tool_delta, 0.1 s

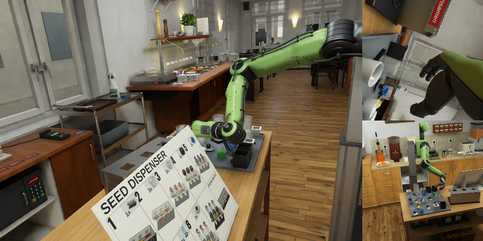R 47 375 1030, -3 21 98, -99 -11 -1, 61, tips 15 10 124, 24 85 125, 6 86 125, -10 40 66. Base. Camera 519, -2 30 95, 100 8 0

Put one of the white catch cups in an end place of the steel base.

R511500505510504503503t500498500i500500500m500500500r500500500 B500500500
